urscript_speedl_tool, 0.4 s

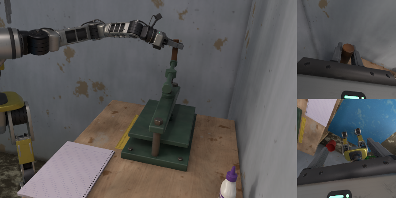R -468 143 831, 0 100 0, -85 0 -52, 110. L 159 257 1198, 96 27 3, 3 0 -100, 24. Camera 624, 3 40 92, 100 -8 0

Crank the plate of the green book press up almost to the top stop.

speedl(in_tool([0.000, 0.000, 0.000, 0.00, 0.00, 0.00]), a=5) # right
rq_move(0) # right
speedl(in_tool([-0.063, 0.043, -0.228, -0.04, -0.01, 0.01]), a=5) # left
rq_move(223) # left
